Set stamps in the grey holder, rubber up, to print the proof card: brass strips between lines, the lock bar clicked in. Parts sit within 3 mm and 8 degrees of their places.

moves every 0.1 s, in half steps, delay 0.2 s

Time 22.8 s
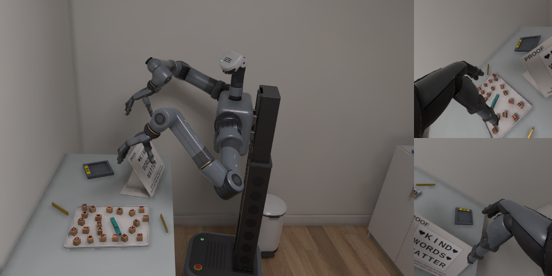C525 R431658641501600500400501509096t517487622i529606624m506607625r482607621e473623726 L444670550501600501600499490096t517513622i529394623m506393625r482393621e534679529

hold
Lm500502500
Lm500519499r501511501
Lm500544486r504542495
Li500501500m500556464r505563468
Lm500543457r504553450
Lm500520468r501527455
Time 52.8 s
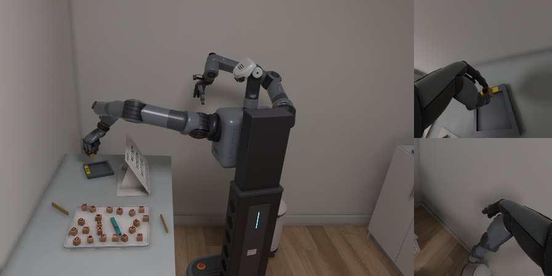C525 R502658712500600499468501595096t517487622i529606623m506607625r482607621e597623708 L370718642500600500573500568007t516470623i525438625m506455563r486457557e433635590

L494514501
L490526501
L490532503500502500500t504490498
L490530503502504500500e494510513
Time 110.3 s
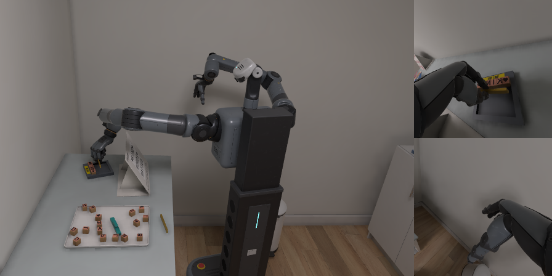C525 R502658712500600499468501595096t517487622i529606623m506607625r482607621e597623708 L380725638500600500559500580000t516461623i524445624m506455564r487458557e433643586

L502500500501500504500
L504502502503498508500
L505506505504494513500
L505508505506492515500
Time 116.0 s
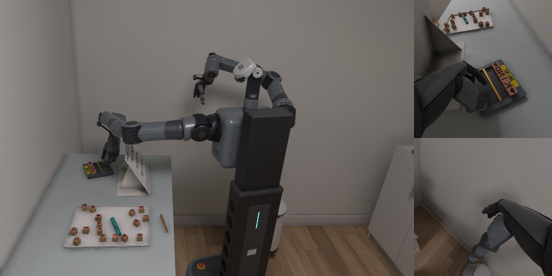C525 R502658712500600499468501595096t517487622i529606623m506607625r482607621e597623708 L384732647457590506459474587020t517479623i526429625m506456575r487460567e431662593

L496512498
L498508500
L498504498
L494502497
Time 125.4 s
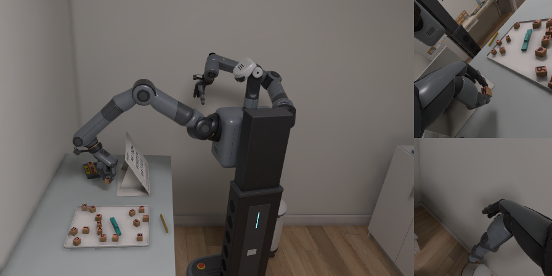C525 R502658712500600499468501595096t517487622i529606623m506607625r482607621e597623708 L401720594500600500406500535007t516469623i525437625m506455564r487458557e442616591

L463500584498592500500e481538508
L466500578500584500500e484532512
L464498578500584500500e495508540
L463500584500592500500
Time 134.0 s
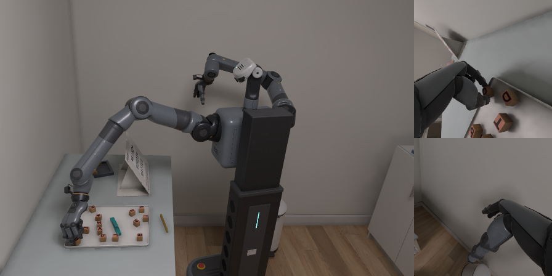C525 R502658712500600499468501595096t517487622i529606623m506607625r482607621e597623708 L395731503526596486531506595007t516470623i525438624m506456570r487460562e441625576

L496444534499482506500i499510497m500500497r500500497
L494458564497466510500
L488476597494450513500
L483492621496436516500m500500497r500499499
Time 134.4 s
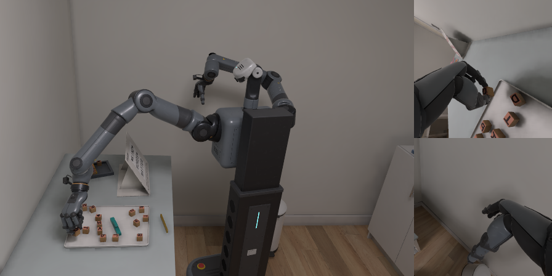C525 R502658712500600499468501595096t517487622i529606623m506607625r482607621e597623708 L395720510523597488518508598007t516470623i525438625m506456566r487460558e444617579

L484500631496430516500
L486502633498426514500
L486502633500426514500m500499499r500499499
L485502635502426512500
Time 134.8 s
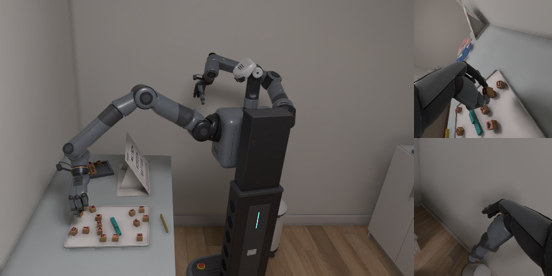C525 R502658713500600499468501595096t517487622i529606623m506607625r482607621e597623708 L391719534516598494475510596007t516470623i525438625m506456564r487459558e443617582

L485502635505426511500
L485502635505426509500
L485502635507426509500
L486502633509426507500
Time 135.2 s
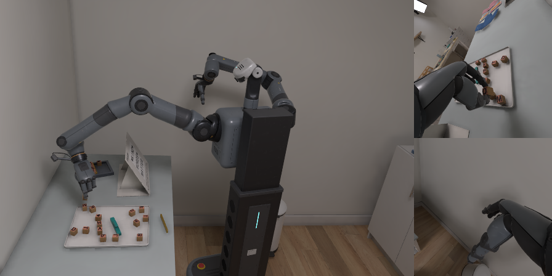C525 R502658712500600499468501595096t517487622i529606623m506607625r482607621e597623708 L388719563508600502428504569007t516470623i525438625m506455563r487458557e439624582

L485502635511426505500
L485502635514426504500
L485502635514426504500
L485502635516426502500
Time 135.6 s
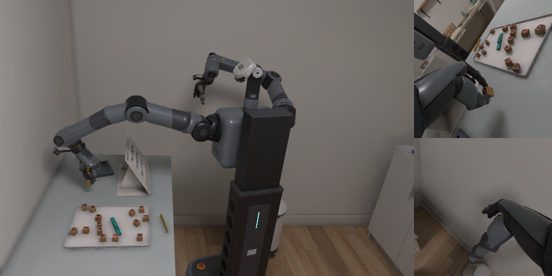C525 R502658712500600499468501595096t517487622i529606623m506607625r482607621e597623708 L384719591499600510403497523007t516470623i525438625m506455563r487458557e436633581

L485502637518426500500
L485504635518428500500
L486512631520430498500
L487520621520436498500
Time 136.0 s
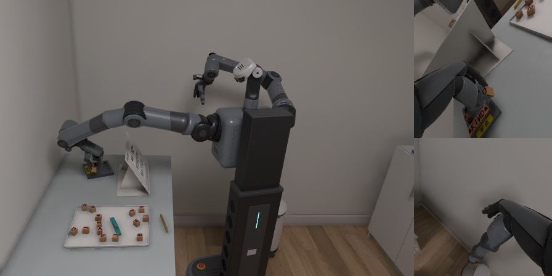C525 R502658712500600499468501595096t517487622i529606623m506607625r482607621e597623708 L380719624490598518407497463007t516470623i525438625m506455563r487458557e435637582

L491524592516452498500
L493522558512468499500
L497514528508484499500
L499506510
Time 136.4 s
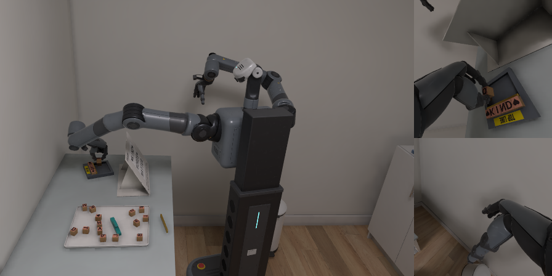C525 R502658713500600499468501595096t517487622i529606623m506607625r482607621e597623708 L378723642485596523425504434007t516470623i525438625m506455563r487458557e434639583

hold
hold
L500506502502500498500
L500512504503502494500t503491498r500499500
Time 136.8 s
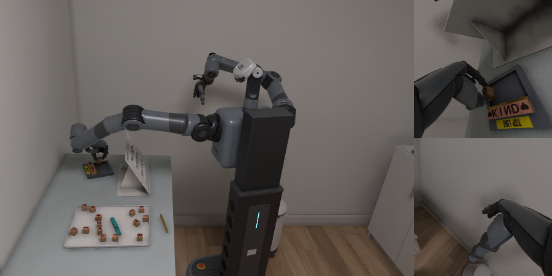C525 R502658712500600499468501595096t517487622i529606623m506607625r482607621e597623708 L378724645484596525427506431007t516470623i525438625m506455563r487458557e434640583

L500520504
L500524502500502498500
L500526500
L500524500
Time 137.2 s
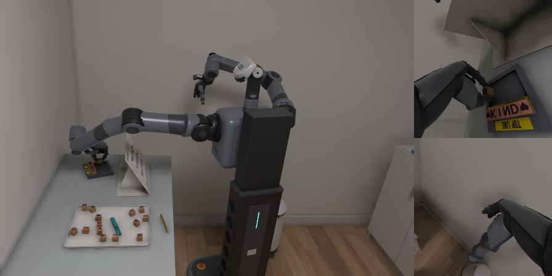C525 R502658712500600499468501595096t517487622i529606623m506607625r482607621e597623708 L378728645487596526427509432007t516470623i525438625m506455563r486457557e433646584

L500518502
L498510504
L497506506
L497502506
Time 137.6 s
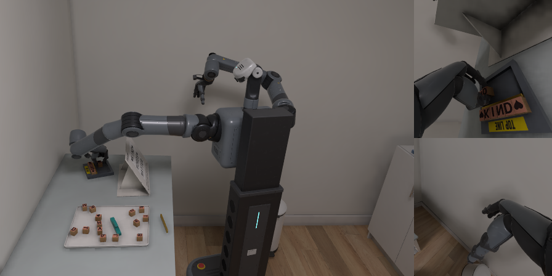C525 R502658712500600499468501595096t517487622i529606623m506607625r482607621e597623708 L378732646487596526427509433007t516470623i525438625m506455563r486457557e432649584

L498502504
hold
hold
L500502502
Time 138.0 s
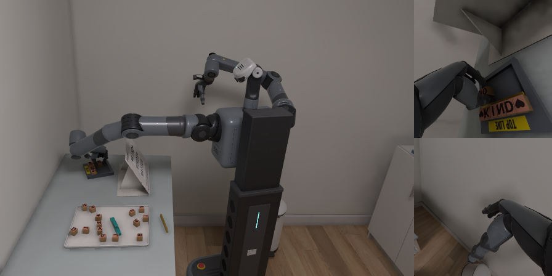C525 R502658712500600499468501595096t517487622i529606623m506607625r482607621e597623708 L377733647487596526427509433007t516470623i525438625m506455563r486457557e432651585

hold
hold
L500500502t501495499i499505499
Lt501500500i500501500
L500498502t500501500i500499500
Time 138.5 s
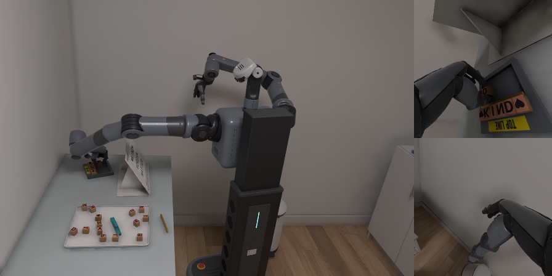C525 R502658712500600499468501595096t517487622i529606623m506607625r482607621e597623708 L377733647487596526427509433008t516471623i525438625m506455563r486457557e432650585

L502500502t500502500i500498500
L502500502t500502500i500498500
Lt500502500i500497500
L500494498t500503500i500496500
L500486498t500503500m500501505r500502504
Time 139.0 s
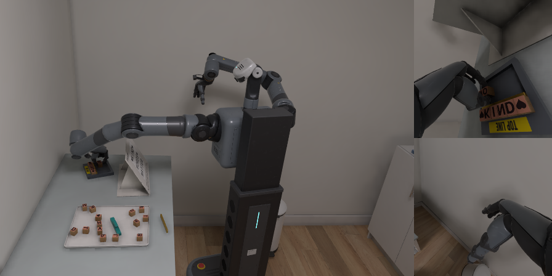C525 R502658712500600499468501595096t517487622i529606623m506607625r482607621e597623708 L377733647487596526427509433011t516473623i525435625m506455563r486457557e432650585

L500468498m500500506r500501505
L503454494i500499500m500499507r500501505
L505448476498498498500i500499500m500500506r500501505
L508454451496498498500m500500505r500501505
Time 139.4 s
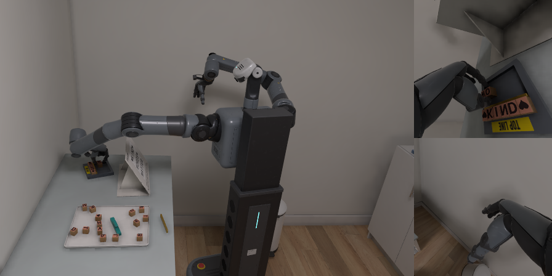C525 R502658712500600499468501595096t517487622i529606623m506607625r482607621e597623708 L377728647487596526427509433016t516476623i525432625m506456568r487458561e433645584

L512472417493496495500m500501504r500501504
L515488391491494493500
L517496377491494493500
L518498373491494493500
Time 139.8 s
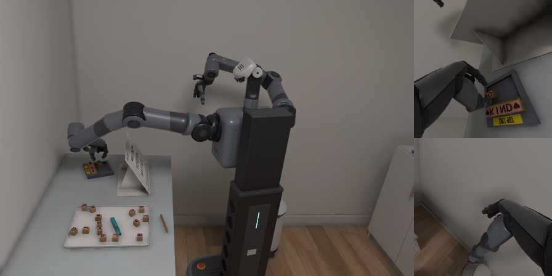C525 R502658712500600499468501595096t517487622i529606623m506607625r482607621e597623708 L379720633489597522429507430016t516476623i526431625m506456574r487460566e437632582

L518498373489492493500
L518498373489492493500
L518498373489494493500
L518500373489494493500
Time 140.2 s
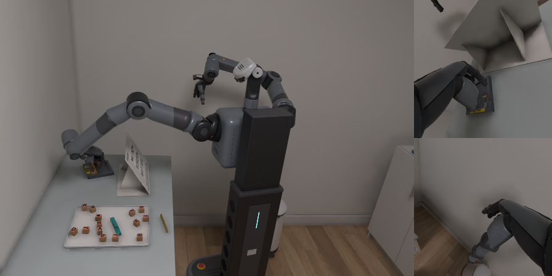C525 R502658712500600499468501595096t517487622i529606623m506607625r482607621e597623708 L383720606492599514433506426016t516476623i526431625m506456574r487460566e440624582

L518500373489494495500
L518502373489492495500
L515510381489492495500
L516520389491494495500
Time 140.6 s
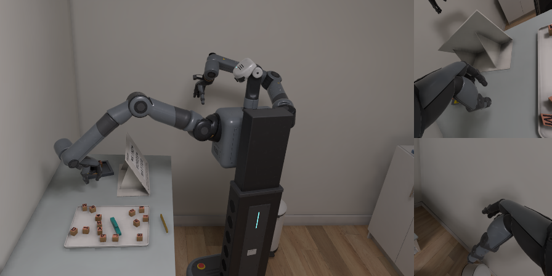C525 R502658712500600499468501595096t517487622i529606623m506607625r482607621e597623708 L387719578496600507437503422016t516476623i526431625m506456574r487460566e439625580

L512524417493496495500
L506522448494498497500
L503512476
hold
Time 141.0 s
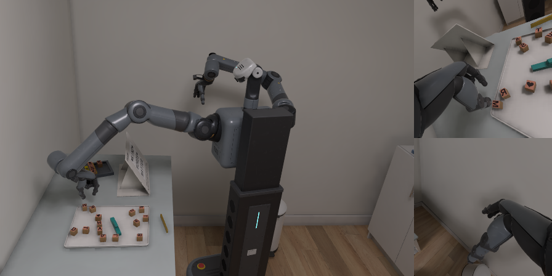C525 R502658712500600499468501595096t517487622i529606623m506607625r482607621e597623708 L390723557500600501440501420016t516476623i526431625m506456574r487460566e438633576

hold
hold
L506506499500498500500
L512512498500494500500
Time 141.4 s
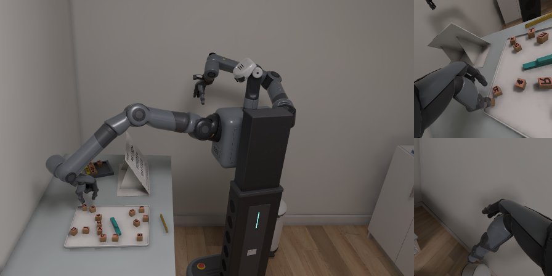C525 R502658713500600499468501595096t517487622i529606623m506607625r482607621e597623708 L390724555500600500440500420016t516476623i526431625m506456574r487460566e438634575

L518520498500492500500
L521526496500490500500
L516530498
L510528499500496500500t501497500i500503500
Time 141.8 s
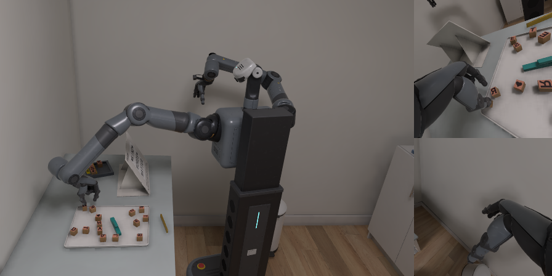C525 R502658712500600499468501595096t517487622i529606623m506607625r482607621e597623708 L393727555500600500444500417016t516476623i526431625m506456574r487460566e438633576

L504522500t501495500i500505500
L500514500i499505500
L500506500t500496500i499506500
Lt500497500
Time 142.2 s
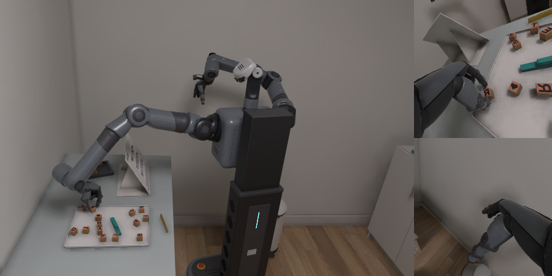C525 R502658712500600499468501595096t517487622i529606623m506607625r482607621e597623708 L395733554500600500446500416010t517472623i525435625m506456574r487460566e438635575

Lt500500499i500502499
Lt501496499i500505498m500500499r500500499
Lt501491498i499508497m500500497r500500497
Lt501490498i499509497
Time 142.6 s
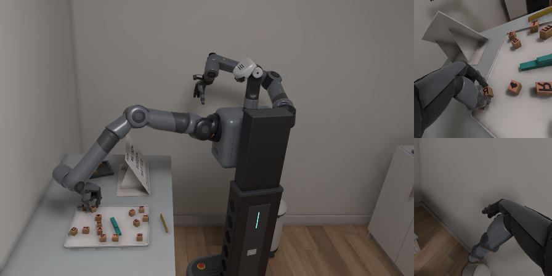C525 R502658712500600499468501595096t517487622i529606623m506607625r482607621e597623708 L395733554500600500446500416009t517472623i525437625m506456574r487460566e438635575

L500498500t501490498i499509497m500500497r500500497
L500488500i499510497m500500497r500500497
L500474500m500500497
L502454502500502500500m500500497r500500497
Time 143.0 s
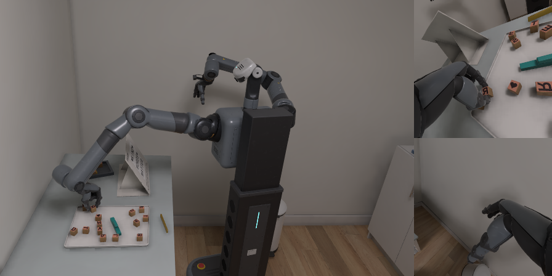C525 R502658712500600499468501595096t517487622i529606623m506607625r482607621e597623708 L395733554500600500446500416007t516470623i525438624m506456571r487460563e438635575

L501440508500508500500
L497444526500528500500m500500497r500499497
L492460545500552500500
L488480565500576500500
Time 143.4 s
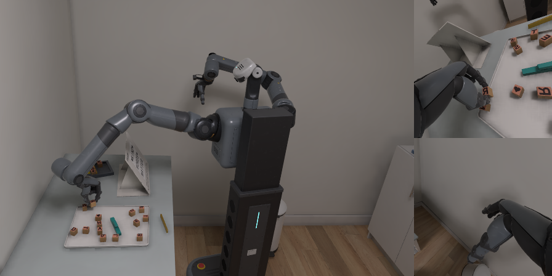C525 R502658712500600499468501595096t517487622i529606623m506607625r482607621e597623708 L395723556500600500442500418007t516471623i525438625m506456568r487459560e439628578

L486494581500592498500t503490497m500500497r500499498
L483500589498602498500
L483500589498602500500
L485500589500602500500
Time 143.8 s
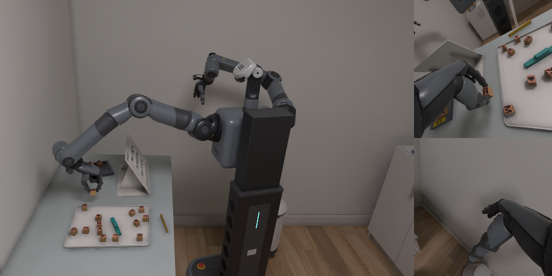C525 R502658712500600499468501595096t517487622i529606623m506607625r482607621e597623708 L392719571500600500407500464007t516470623i525438625m506456565r487458557e439625581

L485498591500602500500
L485500589500600500500
L483500589500602500500
L485500589500602500500
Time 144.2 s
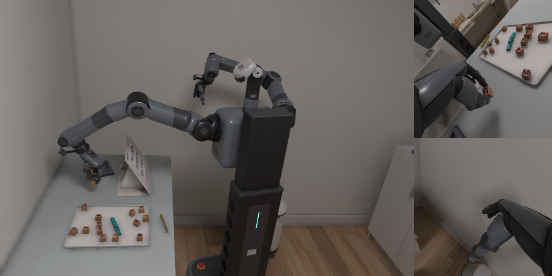C525 R502658712500600499468501595096t517487622i529606623m506607625r482607621e597623708 L389719590500600500408500539007t516470623i525438625m506456563r486458556e438627583

L485498591500602500500
L485500591498602502500
L485502591498602502500
L485500589500600502500
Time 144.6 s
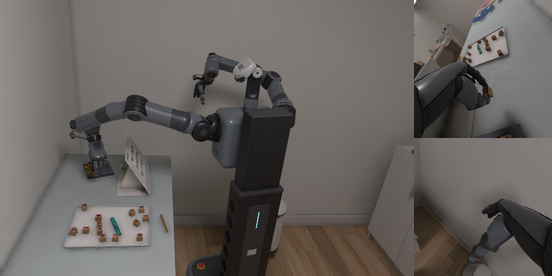C525 R502658712500600499468501595096t517487622i529606623m506607625r482607621e597623708 L385719611500600500469500595007t516470623i525438625m506456563r486458556e436631584

L487502589500602500500
L487512587500598500500
L490520581500590500500
L493526560500568500500
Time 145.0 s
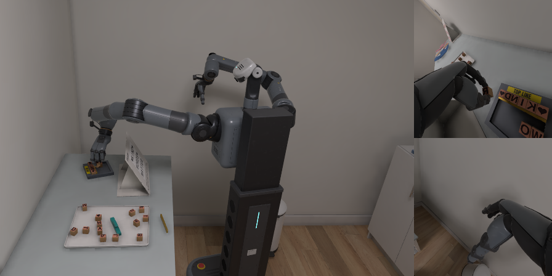C525 R502658712500600499468501595096t517487622i529606623m506607625r482607621e597623708 L382720628500600500534500594007t516470623i525438625m506456563r486458556e435634585

L495524538500546500500e497502506
L500516518500522500500
L501506506502508502500
hold
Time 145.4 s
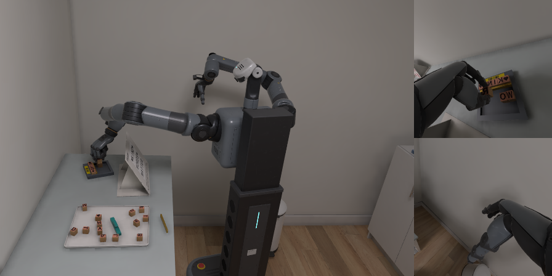C525 R502658712500600499468501595096t517487622i529606623m506607625r482607621e597623708 L380724639500600500571500570007t516470623i525438625m506456563r486458556e434636586

hold
L500500498
hold
hold
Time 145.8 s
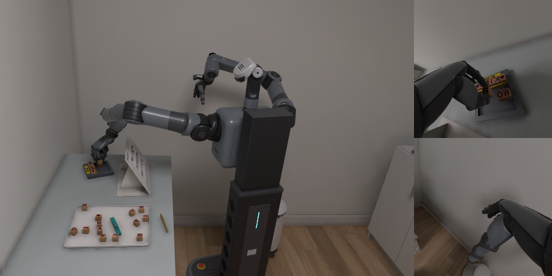C525 R502658712500600499468501595096t517487622i529606623m506607625r482607621e597623708 L381725640499600500572500569007t516470623i525438625m506456563r486458556e434635586

L504504500500502500500
L504506500
L504506500500504498500
L504508502
L502510500
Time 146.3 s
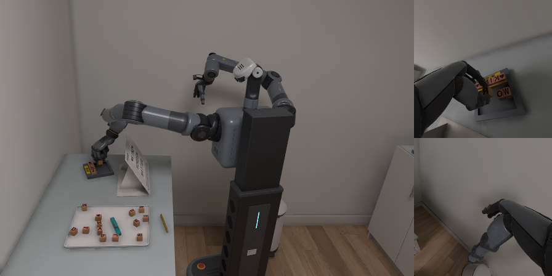C525 R502658712500600499468501595096t517487622i529606623m506607625r482607621e597623708 L381725640500600500573500568007t516470623i525438625m506456563r486458556e434635586

L502516500
L502526500
L500530502
L498522502
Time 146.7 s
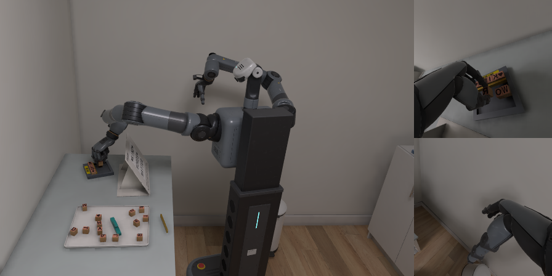C525 R502658712500600499468501595096t517487622i529606623m506607625r482607621e597623708 L382728640500600500574499568007t516470623i525438625m506456563r486458556e434638586

L498514504
L497506506
L499504506
L500502504
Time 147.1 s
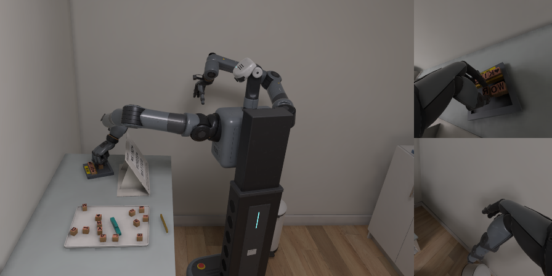C525 R502658712500600499468501595096t517487622i529606623m506607625r482607621e597623708 L381733640500600500574499568007t516470623i525438625m506456563r486458556e433641587

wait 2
L500500500t502493499i499508498m500499500
L500498500t501498499i500503499
Lt500501500i500499500m500501500
Lt500501500m500501500
